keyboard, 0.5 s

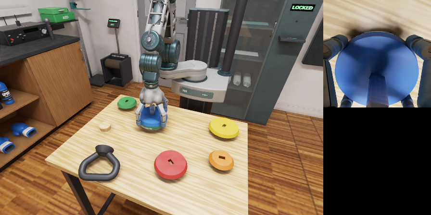R -40 506 650, 1 100 0, 63 0 -77, 137, tips 0 -78 158, 77 0 158, 0 78 158, -79 0 158. Base. Camera 558, 0 58 82, 100 0 0

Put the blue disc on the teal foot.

> r1 z7 thumb 0 -25 -2 index 37 0 -1 middle 0 38 -1 ring -37 0 -1
